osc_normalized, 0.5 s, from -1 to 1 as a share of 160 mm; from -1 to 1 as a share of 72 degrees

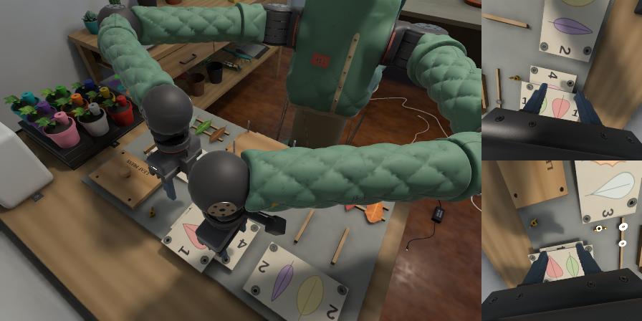R 798 -230 105, 8 -2 -100, -98 19 -8, 55. L 872 -67 105, -7 2 -100, 98 -19 -7, 55. Camera 1068 39 598, -60 -26 -75, -39 92 0

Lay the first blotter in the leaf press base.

[0.540, 0.242, -0.013, 0.046, 0.231, 0.000, 0.00, -0.540, -0.282, -0.008, -0.047, -0.224, 0.001, 0.01]
